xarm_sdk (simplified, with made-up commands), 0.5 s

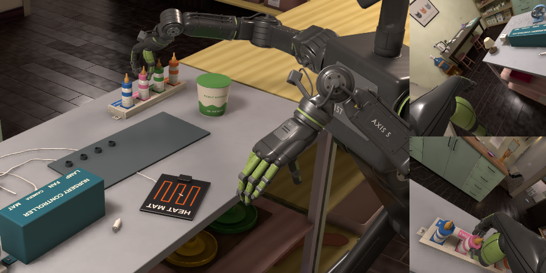R 371 -690 965, 2 0 -100, 37 -93 0, 24, tips 14 25 124, 23 65 125, 6 64 125, -10 43 56, -22 42 51. L 482 267 1155, 0 0 -100, -100 0 0, 96, tips 15 12 123, 21 -106 124, 4 -106 125, -13 -107 122, -28 -104 102. Base. Camera 1067 1164 1840, -39 -78 -48, -90 43 4
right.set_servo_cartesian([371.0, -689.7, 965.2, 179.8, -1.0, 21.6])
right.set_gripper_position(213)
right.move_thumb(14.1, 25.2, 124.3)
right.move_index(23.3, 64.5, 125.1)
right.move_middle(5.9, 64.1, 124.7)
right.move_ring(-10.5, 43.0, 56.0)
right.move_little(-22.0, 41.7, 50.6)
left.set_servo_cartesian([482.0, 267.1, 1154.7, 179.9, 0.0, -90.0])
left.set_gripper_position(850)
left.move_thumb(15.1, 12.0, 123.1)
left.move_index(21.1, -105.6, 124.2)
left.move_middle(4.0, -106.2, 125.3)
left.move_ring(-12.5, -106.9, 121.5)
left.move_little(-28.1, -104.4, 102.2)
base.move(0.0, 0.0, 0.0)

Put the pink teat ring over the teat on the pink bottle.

right.set_servo_cartesian([367.0, -691.8, 964.0, 180.4, -0.2, -35.2])
right.set_gripper_position(82)
right.move_thumb(15.3, 42.8, 119.5)
right.move_index(22.4, 57.5, 123.2)
right.move_middle(5.8, 54.2, 121.1)
right.move_ring(-10.7, 43.2, 55.9)
right.move_little(-21.6, 41.7, 50.6)
left.set_servo_cartesian([482.8, 267.8, 1154.2, 179.9, -0.1, -90.0])
